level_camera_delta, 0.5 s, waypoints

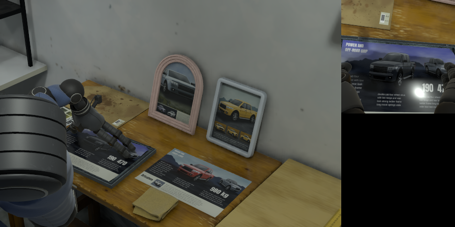R -217 1069 1568, 27 91 32, 83 -4 -56, 152, tips 0 -119 157, 15 118 161, -15 118 160. Camera 1064, 1 52 85, 100 -1 0

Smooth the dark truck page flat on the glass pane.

R500504498500498499500t500502502i500501500m500500500
